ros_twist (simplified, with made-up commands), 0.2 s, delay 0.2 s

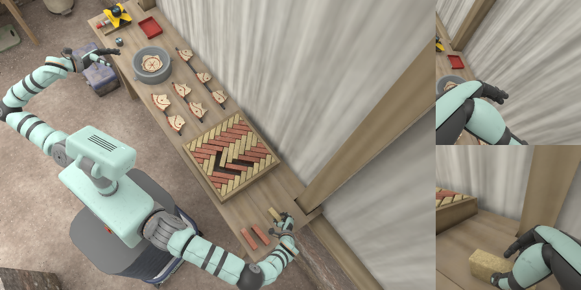R 420 -495 849, 11 61 -79, 98 -18 0, 17, tips 13 19 105, 13 60 105, 6 36 62. L 377 331 1322, 56 -82 -10, -74 -55 38, 81, tips 13 10 103, 18 -89 104, 3 -89 105. Base. Camera 20 -487 2343, 30 26 -92, 65 -76 0

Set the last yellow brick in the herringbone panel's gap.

right_twist: {linear: {x: 0.000, y: 0.000, z: 0.000}, angular: {x: 0.00, y: 0.00, z: 0.00}}
right_gripper: {position: 0.009}
right_thumb: {thumb_x: 0.000, thumb_y: -0.006, thumb_z: -0.004}
right_index: {index_x: 0.000, index_y: 0.001, index_z: -0.004}
right_middle: {middle_x: 0.000, middle_y: 0.000, middle_z: 0.000}
left_twist: {linear: {x: 0.000, y: 0.000, z: 0.000}, angular: {x: 0.00, y: 0.00, z: 0.00}}
left_gripper: {position: 0.081}
left_thumb: {thumb_x: 0.000, thumb_y: 0.000, thumb_z: 0.000}
left_index: {index_x: 0.000, index_y: 0.000, index_z: 0.000}
left_middle: {middle_x: 0.000, middle_y: 0.000, middle_z: 0.000}
cmd_vel: {linear: {x: 0.000, y: 0.000}, angular: {z: 0.00}}
